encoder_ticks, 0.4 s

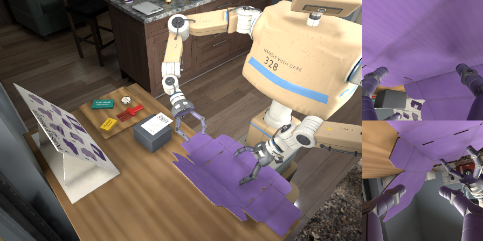R joints 86 41 -118 89 5 25 -1, 485 -86 105, 22 90 -38, -92 32 22, 50, tips 0 -34 146, 0 33 147. L joints 91 33 -113 118 -37 -32 32, 421 99 31, 44 -41 -80, 64 77 -4, 106, tips 0 60 146, 0 -62 146. Torso joints 550. Base. Camera 944 376 830, -46 -54 -71, -77 64 1
3029,2519,702,3059,2107,2335,2038,50,0,-34,146,0,33,147,3082,2420,762,3389,1626,1686,2416,106,0,60,146,0,-62,146,550,0,0,2048

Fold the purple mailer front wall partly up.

3156,2520,636,3428,1929,1925,1769,50,0,-34,146,0,33,147,3152,2213,823,3139,1316,1928,2827,90,0,54,147,0,-53,147,553,0,0,2048
